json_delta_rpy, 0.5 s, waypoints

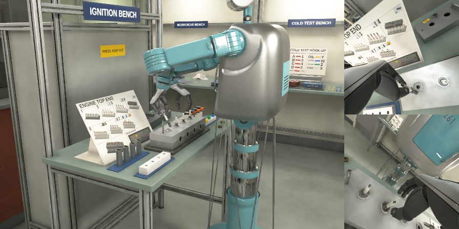R 366 -21 168, 0 0 -100, -99 14 0, 40, tips 15 19 124, 24 74 125, 7 74 125. L 379 167 173, -38 -18 -91, -83 -37 42, 0, tips 15 -35 124, 16 -55 125, 6 -45 63. Base. Camera -393 1513 572, 46 -85 -25, -88 -48 0

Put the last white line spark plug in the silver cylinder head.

{"right": {"thumb": {"thumb_x": -0.1, "thumb_y": 0.2, "thumb_z": 0.0}, "middle": {"middle_x": 0.0, "middle_y": 0.2, "middle_z": 0.1}}, "left": {"position": {"x": 16.4, "y": -5.8, "z": -19.6}, "rotation": {"roll": 0.1, "pitch": -0.3, "yaw": 0.0}, "thumb": {"thumb_x": 0.6, "thumb_y": -9.0, "thumb_z": -2.6}, "index": {"index_x": 2.0, "index_y": 9.8, "index_z": -4.0}, "middle": {"middle_x": 0.0, "middle_y": 0.0, "middle_z": -0.1}}}
